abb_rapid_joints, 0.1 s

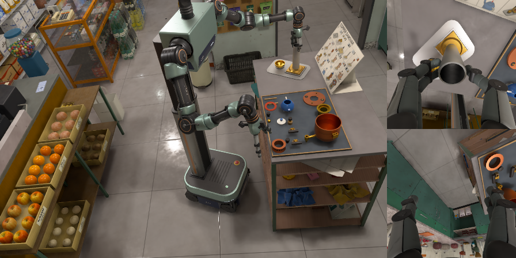R joints 14 28 110 29 -104 -81, 521 -350 1143, 29 0 -96, 0 100 0, 126, tips 0 -75 146, 12 74 147, -12 74 147. L joints 24 45 62 41 -93 105, 484 589 1058, 0 -1 -100, 57 -82 1, 43, tips 0 33 146, 12 -27 147, -12 -27 147. Torso joints 945. Base. Camera 809 -1277 2268, -41 58 -70, 89 40 -19
T_ROB_R: MoveAbsJ [14.1,27.7,109.6,28.7,-104.2,-80.7], vmax, fine, tool0;
T_ROB_R: g_MoveTo 126.1;
T_ROB_R: Set_thumb [0.0,-74.9,145.6];
T_ROB_R: Set_index [11.5,73.7,146.7];
T_ROB_R: Set_middle [-11.5,73.7,146.7];
T_ROB_L: MoveAbsJ [24.1,45.1,61.6,40.8,-92.9,105.0], vmax, fine, tool0;
T_ROB_L: g_MoveTo 42.6;
T_ROB_L: Set_thumb [0.0,32.6,145.6];
T_ROB_L: Set_index [11.5,-27.3,146.9];
T_ROB_L: Set_middle [-11.5,-27.0,146.6];
Set_torso [945.0];
Set_base [0.0,0.0,0.0];

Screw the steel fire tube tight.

T_ROB_R: MoveAbsJ [14.1,27.6,109.5,28.5,-104.2,-80.8], vmax, fine, tool0;
T_ROB_R: Set_index [11.5,73.6,146.8];
T_ROB_R: Set_middle [-11.5,73.6,146.8];
T_ROB_L: MoveAbsJ [24.0,45.0,61.8,40.5,-92.8,78.2], vmax, fine, tool0;
T_ROB_L: g_MoveTo 24.7;
T_ROB_L: Set_thumb [0.0,4.6,136.6];
T_ROB_L: Set_index [11.5,-8.3,140.9];
T_ROB_L: Set_middle [-11.5,-9.0,140.6];
Set_base [-0.1,0.1,0.0];
